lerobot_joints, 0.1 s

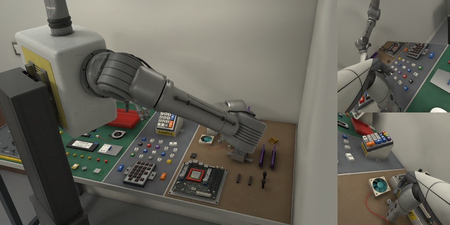R joints 43 44 -69 94 63 -36 -8, 614 -127 32, 0 2 -100, 45 89 2, 12, tips 16 31 122, 18 71 124, 7 47 80, -11 43 71. L joints 27 72 -65 140 58 -42 -11, 378 193 133, 0 0 -100, -14 99 0, 104, tips 9 10 133, 25 -112 135, 7 -113 135, -11 -113 131. Torso joints 906. Base. Camera -307 -903 880, 54 67 -51, 75 -66 -7
{"right_j1.pos": 42.9, "right_j2.pos": 43.9, "right_j3.pos": -69.3, "right_j4.pos": 93.9, "right_j5.pos": 62.8, "right_j6.pos": -36.1, "right_j7.pos": -7.6, "right_grip.pos": 11, "right_thumb_x.pos": 16.4, "right_thumb_y.pos": 31.0, "right_thumb_z.pos": 122.3, "right_index_x.pos": 17.9, "right_index_y.pos": 70.9, "right_index_z.pos": 123.8, "right_middle_x.pos": 6.6, "right_middle_y.pos": 46.8, "right_middle_z.pos": 79.9, "right_ring_x.pos": -10.8, "right_ring_y.pos": 43.3, "right_ring_z.pos": 71.0, "left_j1.pos": 26.9, "left_j2.pos": 72.0, "left_j3.pos": -64.7, "left_j4.pos": 139.6, "left_j5.pos": 57.5, "left_j6.pos": -41.8, "left_j7.pos": -11.2, "left_grip.pos": 100, "left_thumb_x.pos": 8.8, "left_thumb_y.pos": 9.9, "left_thumb_z.pos": 133.1, "left_index_x.pos": 24.9, "left_index_y.pos": -112.5, "left_index_z.pos": 134.8, "left_middle_x.pos": 6.5, "left_middle_y.pos": -112.6, "left_middle_z.pos": 135.3, "left_ring_x.pos": -11.3, "left_ring_y.pos": -113.2, "left_ring_z.pos": 131.3, "t1.pos": 906.1, "forward.pos": 0.0, "left.pos": 0.0, "turn_left.pos": 0.0}

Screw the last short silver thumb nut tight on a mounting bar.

{"right_j1.pos": 42.4, "right_j2.pos": 43.3, "right_j3.pos": -69.4, "right_j4.pos": 93.0, "right_j5.pos": 61.9, "right_j6.pos": -35.3, "right_j7.pos": -7.8, "right_grip.pos": 11, "right_thumb_x.pos": 16.4, "right_thumb_y.pos": 30.9, "right_thumb_z.pos": 122.0, "right_index_x.pos": 17.9, "right_index_y.pos": 70.6, "right_index_z.pos": 123.4, "right_middle_x.pos": 6.5, "right_middle_y.pos": 47.0, "right_middle_z.pos": 80.2, "right_ring_x.pos": -10.8, "right_ring_y.pos": 43.5, "right_ring_z.pos": 70.6, "left_j1.pos": 26.9, "left_j2.pos": 72.0, "left_j3.pos": -64.7, "left_j4.pos": 139.6, "left_j5.pos": 57.6, "left_j6.pos": -41.8, "left_j7.pos": -11.2, "left_grip.pos": 100, "left_thumb_x.pos": 8.8, "left_thumb_y.pos": 9.9, "left_thumb_z.pos": 133.1, "left_index_x.pos": 24.9, "left_index_y.pos": -112.5, "left_index_z.pos": 134.8, "left_middle_x.pos": 6.5, "left_middle_y.pos": -112.5, "left_middle_z.pos": 135.3, "left_ring_x.pos": -11.3, "left_ring_y.pos": -113.2, "left_ring_z.pos": 131.3, "t1.pos": 906.1, "forward.pos": -0.1, "left.pos": 0.0, "turn_left.pos": 0.0}
